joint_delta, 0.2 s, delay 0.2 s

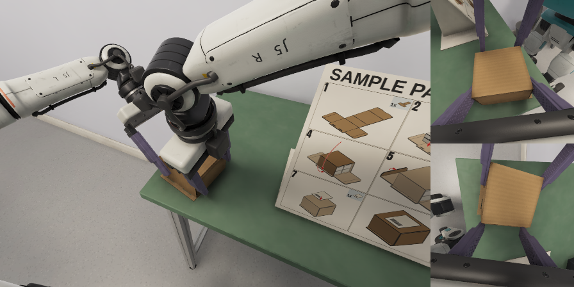R joints 127 -14 -118 90 -63 65 21, 404 86 64, 23 -10 -97, 90 -35 25, 80. L joints 73 51 -74 81 -56 87 -86, 454 176 39, -28 -65 -71, -92 40 0, 114. Torso joints 256. Base. Head 14 46. Camera 148 19 426, 67 17 -72, 24 -97 0

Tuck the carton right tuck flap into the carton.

R530580521610437440594501 L500501499506500497507491 B500500500
